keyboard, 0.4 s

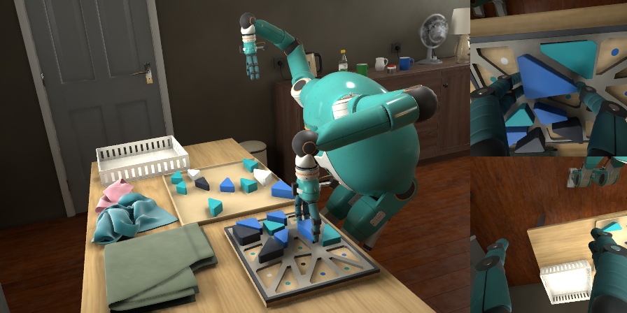R 54 267 1913, 0 100 0, 16 0 -99, 126, tips 0 -75 146, 12 74 147, -12 74 147. L 151 556 979, 0 100 0, 16 0 -99, 78, tips 0 51 146, 12 -46 147, -12 -43 146. Base. Camera 1361, -3 33 94, 100 9 0

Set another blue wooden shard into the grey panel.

L> f6 x15 thumb 0 8 0 index 0 -4 1 middle 0 -6 0
